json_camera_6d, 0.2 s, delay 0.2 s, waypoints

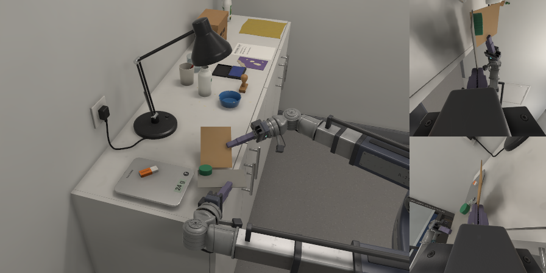R 86 29 1281, -92 37 -15, 0 38 93, 1. L 71 151 1129, 40 -39 83, 0 -91 -42, 1. Camera 1725, 0 -79 -62
{"right": {"position": [0.086, 0.029, 1.281], "rotation": [-0.402, -0.848, 0.345, 0.000, 0.377, 0.926], "gripper": 0.001}, "left": {"position": [0.071, 0.151, 1.129], "rotation": [-0.916, -0.167, 0.364, -0.001, -0.908, -0.420], "gripper": 0.001}}

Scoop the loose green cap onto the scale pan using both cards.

{"right": {"position": [0.090, 0.013, 1.288], "rotation": [-0.402, -0.848, 0.345, 0.000, 0.376, 0.926], "gripper": 0.000}, "left": {"position": [0.056, 0.151, 1.126], "rotation": [-0.916, -0.167, 0.364, -0.001, -0.907, -0.421], "gripper": 0.000}}
